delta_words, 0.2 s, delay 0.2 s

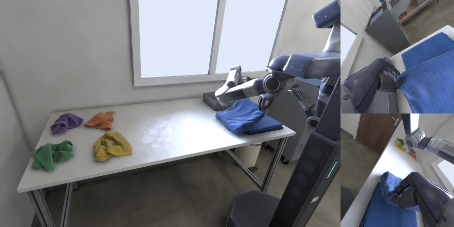R 637 523 1123, -14 99 -3, -98 -15 -16, 2, tips 14 34 125, 21 50 126, 4 52 128, -13 49 123, -28 49 110. L 562 521 1333, -4 100 -2, -86 -5 -51, 0, tips 21 -41 123, 21 -58 126, 9 -54 127, -13 -48 122, -28 -50 110. Base. Camera 1491, 2 46 89, 100 -4 0

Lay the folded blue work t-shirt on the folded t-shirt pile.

R right 25 away 9 tipleft 1 close 2t508545475i497474486m501482490r501498499l500500500 L right 26 away 9 tipnear 1 tipleft 1 open 1t501461477i498525488m496515492r500500500l500499500 B500500500
